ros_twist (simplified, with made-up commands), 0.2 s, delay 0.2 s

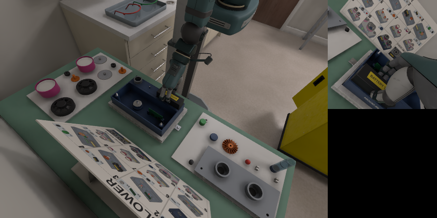R 59 -432 89, -1 0 -100, -2 -100 0, 32, tips 15 22 124, 23 69 126, 6 69 125. Base. Camera 244 -793 563, -29 50 -81, 82 57 6

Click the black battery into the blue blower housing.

twist: {linear: {x: 0.000, y: 0.005, z: -0.026}, angular: {x: 0.00, y: 0.00, z: 0.00}}
gripper: {position: 0.017}
thumb: {thumb_x: 0.000, thumb_y: 0.000, thumb_z: 0.000}
index: {index_x: 0.000, index_y: 0.000, index_z: 0.000}
middle: {middle_x: 0.000, middle_y: 0.000, middle_z: 0.000}
cmd_vel: {linear: {x: 0.000, y: 0.000}, angular: {z: 0.00}}
